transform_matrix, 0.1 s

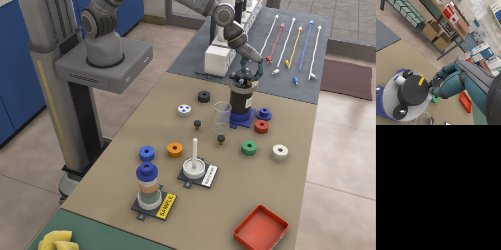R 630 -27 201, -1 0 -100, 99 -14 -1, 17, tips 12 25 104, 18 54 106, 3 54 105. Base. Camera 777 -1001 830, -26 70 -66, 93 36 1
matrix: 0.143 0.990 -0.009 0.630 0.990 -0.143 -0.004 -0.027 -0.005 -0.008 -1.000 0.201; gripper: 0.017; thumb: 0.012 0.025 0.104; index: 0.018 0.054 0.106; middle: 0.003 0.054 0.105
base: 0.000 0.000 0.000

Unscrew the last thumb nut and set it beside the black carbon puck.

matrix: -0.386 0.922 -0.005 0.630 0.922 0.387 0.004 -0.028 0.006 -0.003 -1.000 0.201; gripper: 0.002; thumb: 0.014 0.039 0.099; index: 0.017 0.040 0.102; middle: 0.004 0.048 0.103
